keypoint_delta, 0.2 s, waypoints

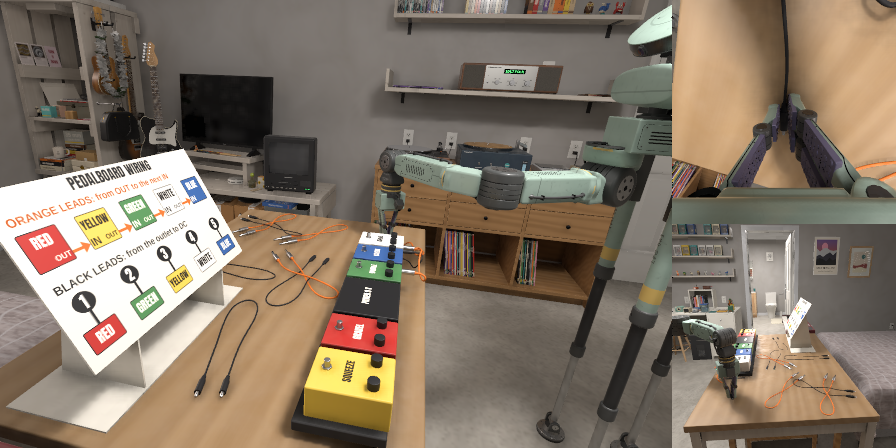R 191 437 1168, 0 100 0, -97 0 -25, 9. Base. Camera 1216, 2 33 94, 100 -5 0

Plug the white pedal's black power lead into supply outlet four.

R501488499492500499509500503
